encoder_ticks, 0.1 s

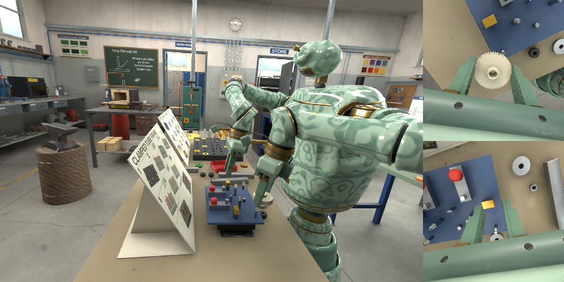R joints 116 -4 -107 94 -110 86 -108, 429 87 976, 19 1 -98, -1 -100 -1, 28. L joints 108 78 -97 137 118 -96 49, 369 284 990, 14 -11 -98, -64 -77 -1, 51. Torso joints 302. Base. Camera 557 733 1264, -9 -96 -27, -100 8 5
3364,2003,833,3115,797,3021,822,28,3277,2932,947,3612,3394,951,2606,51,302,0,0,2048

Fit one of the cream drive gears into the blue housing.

3386,2112,835,3182,824,3033,785,28,3247,2864,981,3564,3453,960,2312,41,301,0,0,2048
